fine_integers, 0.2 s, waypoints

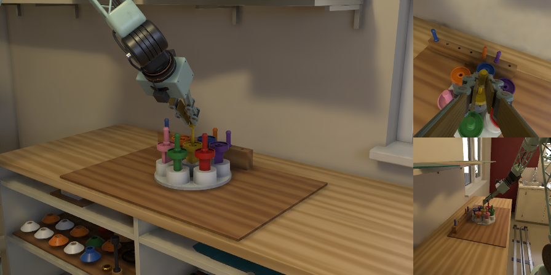R 511 -547 1082, 70 19 -69, 27 -96 0, 13. Base. Camera -573 -1493 1423, 75 61 -27, 63 -78 0
51095,-54697,108200,-27728,-3759,-11815,1339,0,0,0

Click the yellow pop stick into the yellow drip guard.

51094,-54696,105900,-27748,-3735,-11814,0,0,1,1
